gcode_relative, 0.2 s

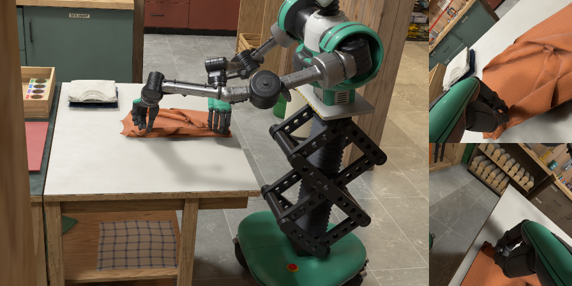R 393 55 23, 0 5 -100, 3 100 5, 0, tips 17 45 122, 21 58 126, 4 54 124, -13 51 121, -28 53 109. L 643 42 31, 5 -1 -100, -4 100 -1, 0, tips 15 -39 125, 21 -53 126, 2 -49 125, -13 -47 122, -28 -49 109. Base. Camera 867 1721 855, -23 -86 -46, -97 22 9

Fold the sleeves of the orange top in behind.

T1 G91 G1 X-0.3 Y-2.5 Z0.9 A-1.6 B0.0 C0.0 S7.4
T1 M100 (thumb) -2.9 -29.0 11.0
T1 M100 (index) 1.1 19.6 6.0
T1 M100 (middle) -0.2 13.2 3.6
T1 M100 (ring) 0.5 9.0 0.2
T1 M100 (little) 0.0 9.5 0.0
T2 G91 G1 X-0.3 Y-2.7 Z0.0 A-1.3 B-0.5 C0.0 S3.6
T2 M100 (thumb) -2.9 34.1 11.5
T2 M100 (index) 1.3 -25.5 7.2
T2 M100 (middle) -0.9 -15.8 3.1
T2 M100 (ring) 0.0 -11.6 0.0
T2 M100 (little) -0.1 -12.9 0.1
